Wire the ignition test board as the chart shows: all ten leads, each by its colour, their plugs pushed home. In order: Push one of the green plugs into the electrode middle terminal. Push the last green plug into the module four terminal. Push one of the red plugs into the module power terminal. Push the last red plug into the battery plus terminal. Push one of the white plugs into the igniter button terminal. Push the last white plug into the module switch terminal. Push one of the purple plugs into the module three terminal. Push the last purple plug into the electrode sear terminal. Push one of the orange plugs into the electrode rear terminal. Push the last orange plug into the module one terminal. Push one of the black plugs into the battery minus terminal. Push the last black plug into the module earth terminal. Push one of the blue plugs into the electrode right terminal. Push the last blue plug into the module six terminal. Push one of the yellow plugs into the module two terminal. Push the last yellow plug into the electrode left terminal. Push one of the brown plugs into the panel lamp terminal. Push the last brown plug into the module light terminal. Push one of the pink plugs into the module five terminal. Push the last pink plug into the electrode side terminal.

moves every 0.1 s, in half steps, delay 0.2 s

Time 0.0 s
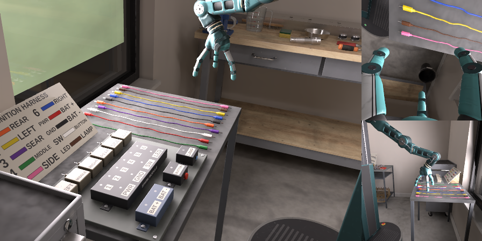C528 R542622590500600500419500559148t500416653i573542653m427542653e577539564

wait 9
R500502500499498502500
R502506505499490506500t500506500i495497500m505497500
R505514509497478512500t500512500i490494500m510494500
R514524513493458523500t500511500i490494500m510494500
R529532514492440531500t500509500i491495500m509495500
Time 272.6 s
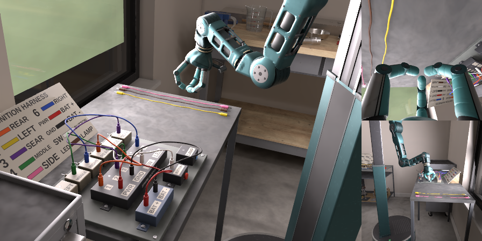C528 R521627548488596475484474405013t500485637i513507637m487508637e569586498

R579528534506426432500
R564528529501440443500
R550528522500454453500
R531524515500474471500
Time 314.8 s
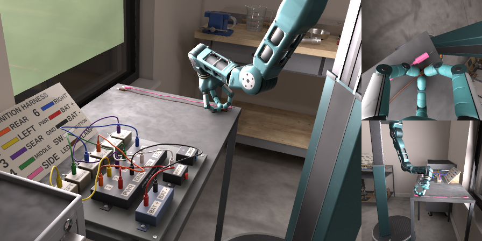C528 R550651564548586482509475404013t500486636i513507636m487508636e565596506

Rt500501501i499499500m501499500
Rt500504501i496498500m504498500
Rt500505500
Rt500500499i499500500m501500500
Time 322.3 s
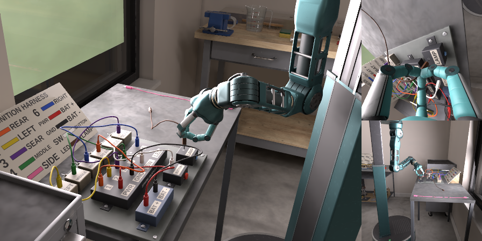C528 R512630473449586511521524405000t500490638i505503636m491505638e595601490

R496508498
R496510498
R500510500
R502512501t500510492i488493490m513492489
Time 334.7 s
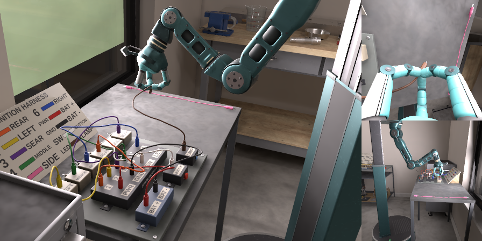C528 R483616525495597525568485572000t500490637i504502636m491505637e548592499

R510474369458488500500
R510484369457484493500
R506498368458478482500
R503516373461472475500
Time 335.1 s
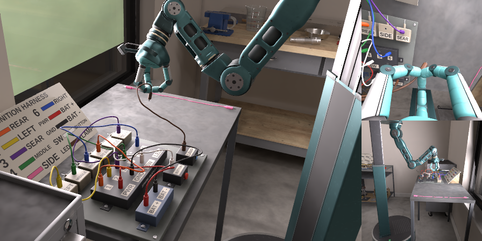C528 R485610498496600497561505579000t500490637i504502636m491505637e548593495

R502546394467474475500
R501568420476480480500
R502576454486488489500
R501568479
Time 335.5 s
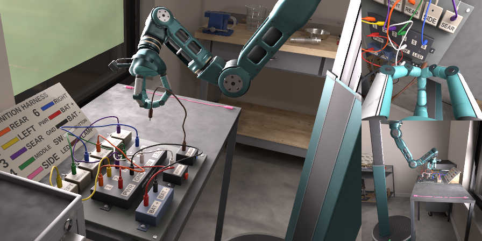C528 R487616474515596474548516586000t500490637i504502636m491505637e545592490

R502550496
R500530500
R499514502t500510493i488493491m512493491
Ri489493491
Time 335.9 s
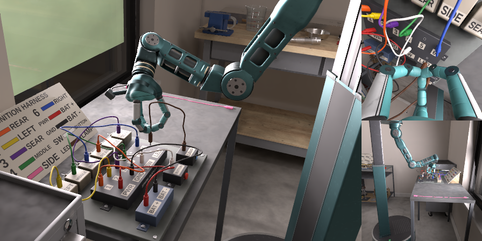C528 R487628470519594471545518587000t500490637i504502636m491505637e547593489

hold
Rm512493490
hold
hold
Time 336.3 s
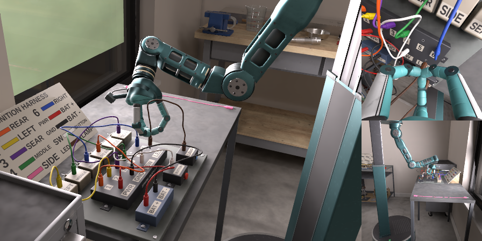C528 R487629470519594471545518587000t500490638i504502637m491505637e548593489

R500500500495500496500
R500502500491500491500
R500502500490500489500
R500502500492500489500
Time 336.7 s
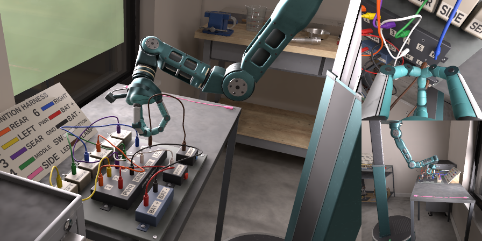C528 R487629470520593469546519587000t500490638i504502637m491505637e546593490

R500504500495500493500
R501506498
R503508499
R504510497
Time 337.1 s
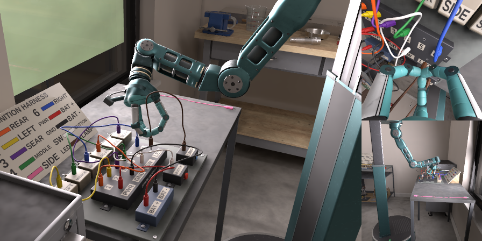C528 R488630470526590464547520586000t500490638i504502637m491505637e544591491

R503510499
R500510500
R497510501
R497512501t500511492i488493490
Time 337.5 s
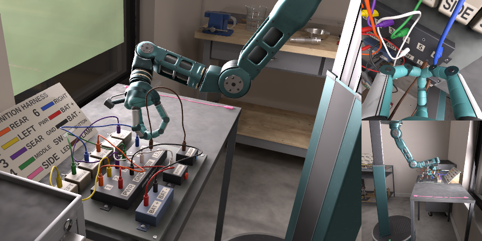C528 R488632469526590465547520586000t500490638i504502636m491505637e545592490

Rt500512491i486492488m514492488
Rt500513490i485491487m515491487
Ri484491486m516491486
hold
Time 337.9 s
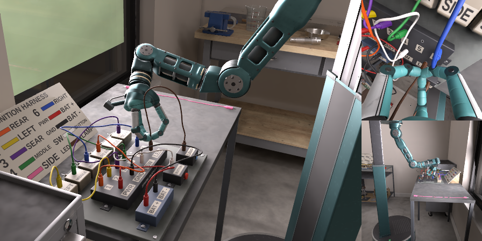C528 R488633469526590464547520586000t500490638i504502636m491505637e545592491

R501506498
R501512498
R501520498
R500526500
R500530500
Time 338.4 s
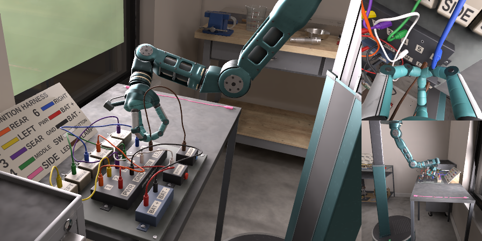C528 R488634469526590464547521586000t500490638i504502636m491505637e545592491

R500530500
R501532498
hold
hold
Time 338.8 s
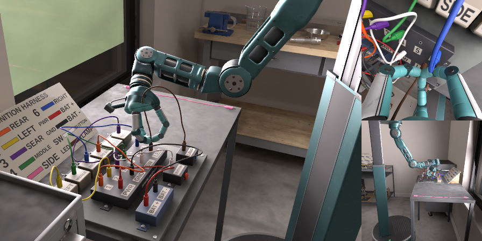C528 R488636470525590464547521586001t500490637i504502635m490506637e545592491

R501512498501500498500i485491488
R499498502500500500500t500510493i491495491m513493489
R494482508t500502497i501501497m504498495
R487462523501500503500t500496499i509505500m498501498
R474434550506496512500t500495500i509505501m496502499
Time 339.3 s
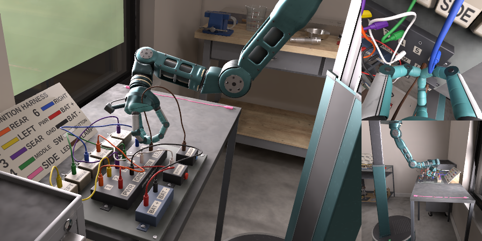C528 R488635470526590464547521586001t500490637i504502636m490506638e545592491

R469424574512492521500
R467430591524486543500m498501501
R474448601535480561500
R482466607548472576500
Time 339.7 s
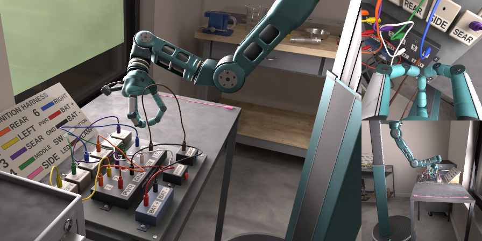C528 R482622481516594470541521589012t500485637i512507636m487507636e541589496

R488478612559466580500
R495490611568456575500
R500498606574446562500
R503506595577438548500
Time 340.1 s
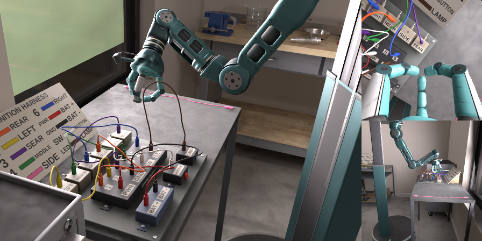C528 R476616508460592507509497600013t500485637i513507636m487507636e553594497

R509508582576434536500
R516510572575430525500
R522510566572428517500
R529510560570424507500
